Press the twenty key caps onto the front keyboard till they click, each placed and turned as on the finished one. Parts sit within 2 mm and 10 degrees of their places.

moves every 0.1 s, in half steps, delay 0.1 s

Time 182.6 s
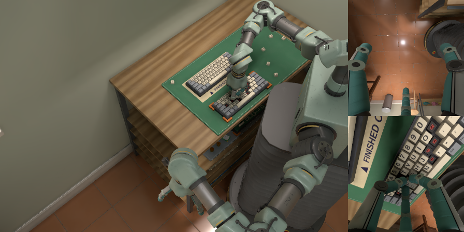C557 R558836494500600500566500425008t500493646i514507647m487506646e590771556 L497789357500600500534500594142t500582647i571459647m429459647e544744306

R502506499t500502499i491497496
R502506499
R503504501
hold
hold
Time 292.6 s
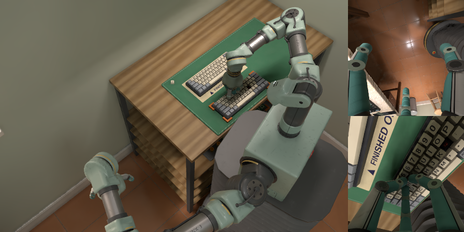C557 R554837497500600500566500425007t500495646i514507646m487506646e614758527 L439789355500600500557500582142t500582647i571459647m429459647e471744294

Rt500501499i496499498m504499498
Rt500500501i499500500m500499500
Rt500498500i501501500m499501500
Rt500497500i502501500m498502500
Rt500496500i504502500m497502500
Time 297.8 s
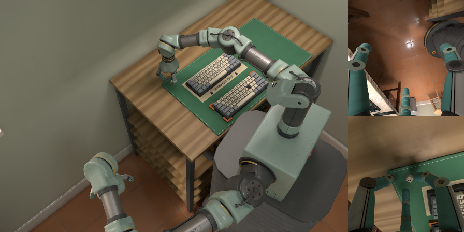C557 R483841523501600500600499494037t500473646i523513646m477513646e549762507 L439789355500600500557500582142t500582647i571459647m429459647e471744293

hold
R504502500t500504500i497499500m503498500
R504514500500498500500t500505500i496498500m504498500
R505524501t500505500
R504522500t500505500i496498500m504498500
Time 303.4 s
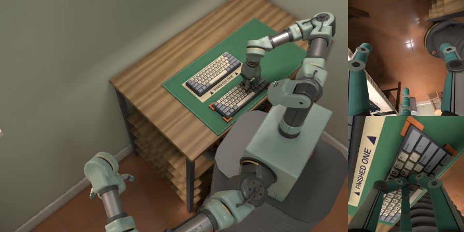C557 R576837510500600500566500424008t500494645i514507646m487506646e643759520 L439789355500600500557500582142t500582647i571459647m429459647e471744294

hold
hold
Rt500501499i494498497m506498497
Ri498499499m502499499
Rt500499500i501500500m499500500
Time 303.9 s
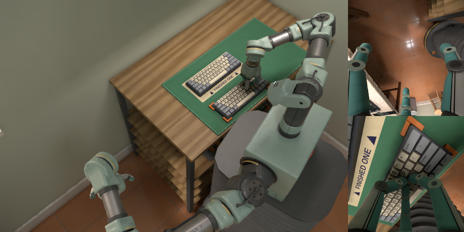C557 R576837510500600500566500424008t500494646i514507646m487506646e643759520 L439789355500600500557500582142t500582647i571459647m429459647e471744294

Rt500498500i502501500m498501500
Rt500496500i503502500m497502500
Rt500495500i504503500m496503500
Rt500488501i506505500m494505500
hold
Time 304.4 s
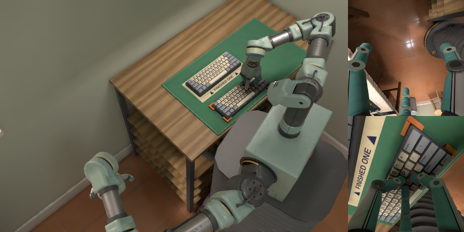C557 R576837510500600500566500424020t500487646i518510646m482509646e643759520 L439789355500600500557500582142t500582647i571459647m429459647e471744294

hold
Rt500496500i501501500m499501500
hold
Rt500499500
Ri498499500m502499500
Rt500502499i497499499m503499499
Rt500505498i493496497m507497497
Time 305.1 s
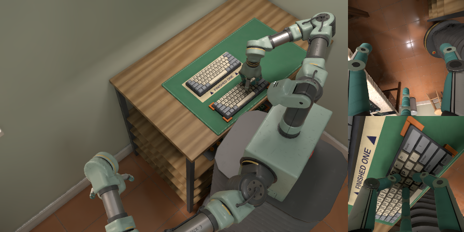C557 R576837510500600500566500424028t500479646i520512646m481511646e643759520 L439789355500600500557500582142t500582647i571459647m429459647e471744294

Rt500505498
Rt500500501i500500501m500500501
R508492493t500501502i500500503m499500503
R512488488m500500503
R510488489t500504501i497498501m502498501
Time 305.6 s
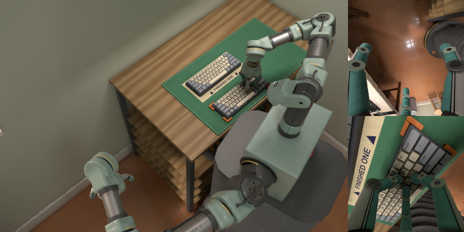C557 R576837509500600500566500425021t500483647i517510647m484510647e644759520 L439789355500600500557500582142t500582647i571459647m429459647e471744294

Rt500505500i495497500m505497500
R503496498t500505500i495497500m505497500
Rt500505500i495497500m505497500
R502500499t500505500i495497500m505497500
R502504499t500505500i495497500m505497500
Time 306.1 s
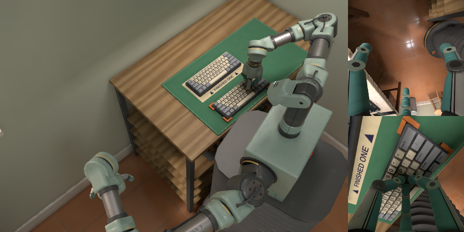C557 R577836508500600500566500424006t500490647i510506647m490506647e644759519 L439789355500600500557500582142t500582647i571459647m429459647e471744294

R502510499t500505500i495497500m505497500
R502518499i496498499m504498499e491498505
R502524499t500505498i494496497m506497497e490498506
R502532499t500505497i493496496m506496496e490500506
R503534501i493497497m506497497e490504506
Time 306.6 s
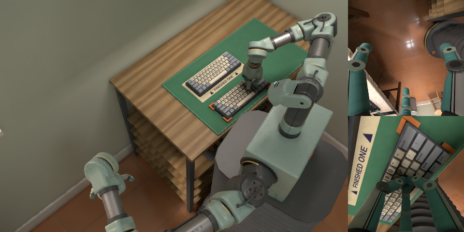C557 R577837508500600501566501425000t500493647i507503646m494504646e643759520 L439789354500600500557500582142t500582647i571459647m429459647e471744294

Rt500516491i482490489m518490489e491504505
Rt500526483i471484476m529483476
Rt500531477i465480467m534479467
Rt500530478i466480468m533480468
R507526500t500528479i467481469m532480469
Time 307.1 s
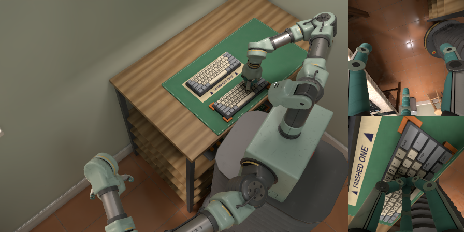C557 R576838508499600501566501425000t500495646i505503645m495504645e643759520 L439789354500600500557500582142t500582647i571459647m429459647e471744294

R507512500t500515488i479487482m521487482
R509492499499498498500t500489498i505503498m494502498
R514458501499494498500t500472501i525515502m474514502
R522420499500484500500i527517503m473516503
R547394493499464503500t500478502
R571394491499446503500t500490500
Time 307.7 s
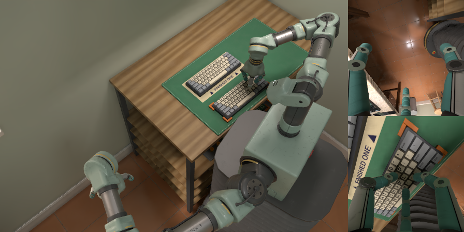C557 R580828508500600500572500431050t500467647i529517647m471516647e649759517 L439789355500600500557500582142t500582647i571459647m429459647e471744294

R589416490500430500500
R593444492499426498500
R576470495499438498500m499501500
R554488497499456498500e541520462
R529496497
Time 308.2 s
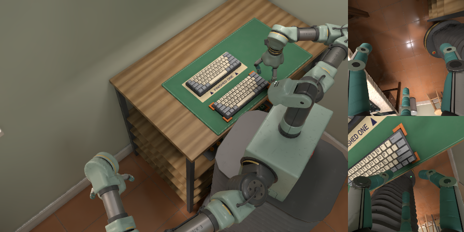C557 R597816507499600500596500471059t500462647i533519647m467519647e667764504 L439789355500600500557500582142t500582647i571459647m429459647e471744294

hold
R503498498
R502498499500498500500
hold
R502498499
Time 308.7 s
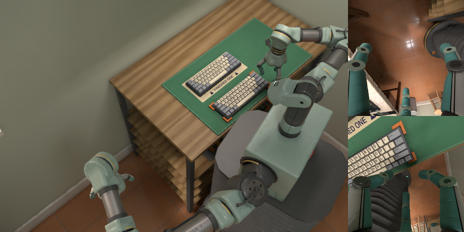C557 R598816507500600500597500475059t500462647i533519647m467519647e668765503 L439789355500600500557500582142t500582647i571459647m429459647e471744294

hold
hold
hold
hold
hold
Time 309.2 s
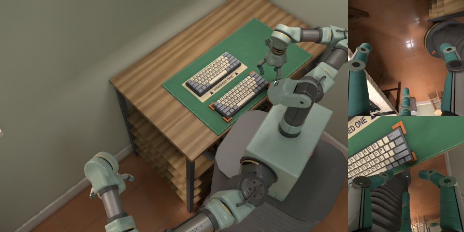C557 R598816507500600500597500475059t500462647i533519647m467519647e668765503 L439789355500600500557500582142t500582647i571459647m429459647e471744294

hold
hold
hold
hold
hold
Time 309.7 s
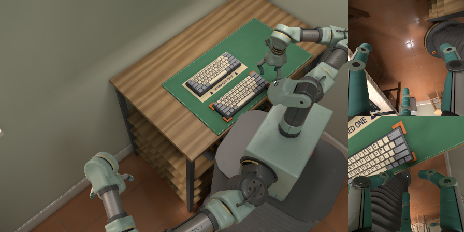C557 R598816507500600500597500475059t500462647i533519647m467519647e668765503 L439789355500600500557500582142t500582647i571459647m429459647e471744294

done
